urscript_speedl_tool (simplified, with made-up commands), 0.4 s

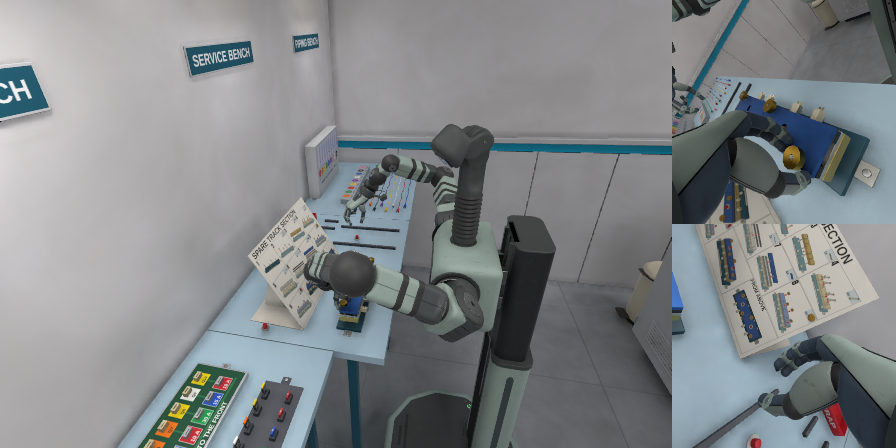R 39 696 1288, 0 100 0, -98 0 -19, 32, tips 13 17 105, 20 61 105, 5 62 105, -8 34 55. L -22 758 878, 0 100 0, -57 0 -82, 36, tips 13 -15 104, 20 -63 105, 5 -63 105, -8 -34 56. Base. Camera 842, -3 48 88, 100 6 0

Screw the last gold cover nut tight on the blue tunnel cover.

right: speedl(in_tool([-0.001, 0.000, 0.001, 0.00, 0.00, 0.00]), a=5)
right: rq_move(154)
right: set_thumb([0.000, 0.000, 0.000])
right: set_index([0.000, 0.000, 0.000])
right: set_middle([0.000, 0.000, 0.000])
right: set_ring([0.000, 0.000, 0.000])
left: speedl(in_tool([-0.001, 0.000, 0.000, 0.00, 0.00, 0.00]), a=5)
left: rq_move(160)
left: set_thumb([0.000, -0.007, 0.000])
left: set_index([0.001, 0.011, 0.001])
left: set_middle([0.000, 0.013, 0.000])
left: set_ring([0.000, 0.000, 0.000])
set_base([0.000, 0.000, 0.000])
